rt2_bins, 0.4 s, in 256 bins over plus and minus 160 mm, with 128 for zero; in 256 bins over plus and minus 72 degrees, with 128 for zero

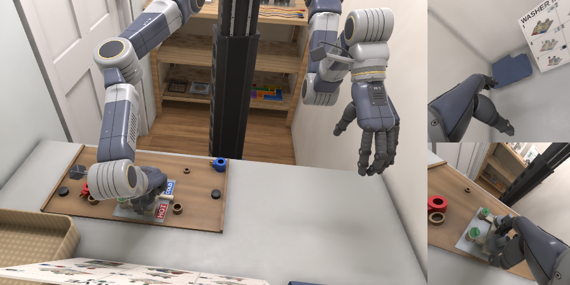R 492 -356 50, 0 1 -100, -92 39 0, 50, tips 15 14 125, 24 79 126, 6 80 125, -10 40 66, -21 39 60. L 582 80 256, 1 -1 -100, -100 2 -1, 96, tips 15 12 123, 21 -106 124, 4 -106 125, -13 -107 122, -28 -104 102. Base. Camera 965 -286 657, -73 15 -67, 17 99 4

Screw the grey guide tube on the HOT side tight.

0 127 128 128 128 128 126 156 129 130 128 128 125 128 128 124 128 128 128 128 128 128 128 128 128 128 128 128 128 0 128 128 128 128 128 128 128 128 128 128 128 128 128 128 128 128 128 128
